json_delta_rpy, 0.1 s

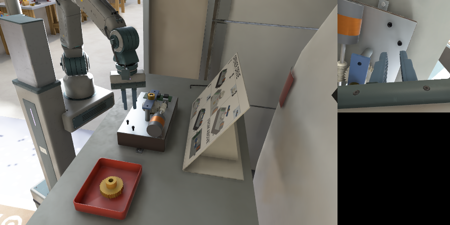R -99 -459 134, -4 -7 -100, -66 75 -2, 20. Base. Camera -649 -911 573, 73 40 -55, 50 -86 5

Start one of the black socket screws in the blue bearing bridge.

{"arm": {"position": {"x": -3.3, "y": 0.6, "z": -9.2}, "rotation": {"roll": 0.7, "pitch": -0.5, "yaw": -0.8}}}
